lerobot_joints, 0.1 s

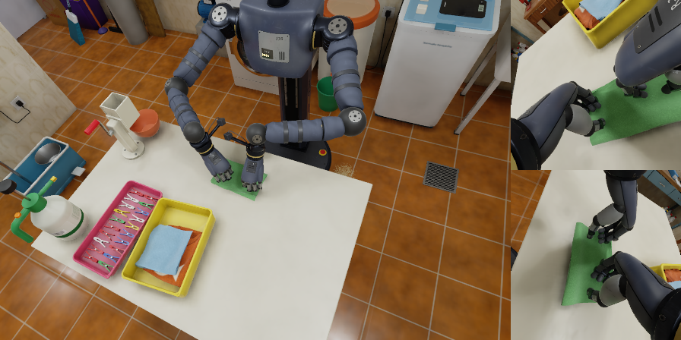R joints 62 25 -61 83 72 -78 -14, 561 -62 905, -15 -16 -98, 43 88 -21, 21, tips 15 29 124, 21 65 125, 4 65 125, -13 65 122, -28 67 109. L joints 70 26 -78 94 50 -82 72, 568 56 905, -20 -9 -98, -98 -7 21, 21, tips 15 -29 125, 21 -65 125, 4 -65 126, -13 -65 122, -27 -67 109. Torso joints 701. Base. Camera 1043 398 1879, -45 -30 -84, -38 92 -12
{"right_j1.pos": 61.6, "right_j2.pos": 24.9, "right_j3.pos": -61.0, "right_j4.pos": 83.3, "right_j5.pos": 71.6, "right_j6.pos": -77.9, "right_j7.pos": -13.6, "right_grip.pos": 22, "right_thumb_x.pos": 15.2, "right_thumb_y.pos": 29.2, "right_thumb_z.pos": 124.0, "right_index_x.pos": 20.9, "right_index_y.pos": 65.0, "right_index_z.pos": 124.9, "right_middle_x.pos": 4.1, "right_middle_y.pos": 65.3, "right_middle_z.pos": 124.8, "right_ring_x.pos": -12.7, "right_ring_y.pos": 65.4, "right_ring_z.pos": 121.8, "right_little_x.pos": -27.7, "right_little_y.pos": 67.3, "right_little_z.pos": 109.2, "left_j1.pos": 70.1, "left_j2.pos": 26.4, "left_j3.pos": -78.2, "left_j4.pos": 94.2, "left_j5.pos": 50.3, "left_j6.pos": -81.7, "left_j7.pos": 71.8, "left_grip.pos": 22, "left_thumb_x.pos": 15.3, "left_thumb_y.pos": -28.5, "left_thumb_z.pos": 124.7, "left_index_x.pos": 20.9, "left_index_y.pos": -64.6, "left_index_z.pos": 125.3, "left_middle_x.pos": 4.3, "left_middle_y.pos": -65.3, "left_middle_z.pos": 125.5, "left_ring_x.pos": -12.8, "left_ring_y.pos": -65.3, "left_ring_z.pos": 121.6, "left_little_x.pos": -27.4, "left_little_y.pos": -67.4, "left_little_z.pos": 109.2, "t1.pos": 700.8, "forward.pos": 0.0, "left.pos": 0.0, "turn_left.pos": 0.0}

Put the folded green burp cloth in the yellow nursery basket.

{"right_j1.pos": 61.0, "right_j2.pos": 25.0, "right_j3.pos": -61.2, "right_j4.pos": 83.2, "right_j5.pos": 71.2, "right_j6.pos": -77.3, "right_j7.pos": -13.9, "right_grip.pos": 22, "right_thumb_x.pos": 15.2, "right_thumb_y.pos": 29.4, "right_thumb_z.pos": 124.0, "right_index_x.pos": 20.9, "right_index_y.pos": 64.9, "right_index_z.pos": 124.9, "right_middle_x.pos": 4.1, "right_middle_y.pos": 64.7, "right_middle_z.pos": 125.0, "right_ring_x.pos": -12.7, "right_ring_y.pos": 65.7, "right_ring_z.pos": 121.8, "right_little_x.pos": -27.6, "right_little_y.pos": 67.4, "right_little_z.pos": 109.2, "left_j1.pos": 69.6, "left_j2.pos": 26.5, "left_j3.pos": -78.4, "left_j4.pos": 94.1, "left_j5.pos": 49.8, "left_j6.pos": -81.3, "left_j7.pos": 71.8, "left_grip.pos": 23, "left_thumb_x.pos": 14.9, "left_thumb_y.pos": -28.2, "left_thumb_z.pos": 124.8, "left_index_x.pos": 20.9, "left_index_y.pos": -65.3, "left_index_z.pos": 125.8, "left_middle_x.pos": 4.4, "left_middle_y.pos": -65.2, "left_middle_z.pos": 125.6, "left_ring_x.pos": -12.8, "left_ring_y.pos": -65.4, "left_ring_z.pos": 121.6, "left_little_x.pos": -27.8, "left_little_y.pos": -68.0, "left_little_z.pos": 109.2, "t1.pos": 700.7, "forward.pos": 0.0, "left.pos": 0.0, "turn_left.pos": 0.0}
